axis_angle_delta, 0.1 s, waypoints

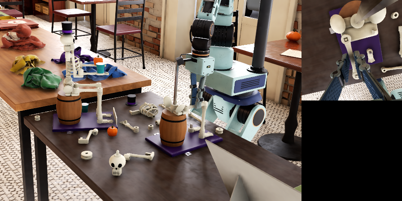R 338 205 172, 1 0 -100, 0 -100 0, 15. Base. Camera 1371 1296 741, -56 -75 -36, -81 59 4

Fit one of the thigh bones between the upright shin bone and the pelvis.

position: 0.0 0.0 0.0; rotation: -0.05 0.39 0.92 0.6; gripper: 2.4
base: 0.0 0.0 0.0
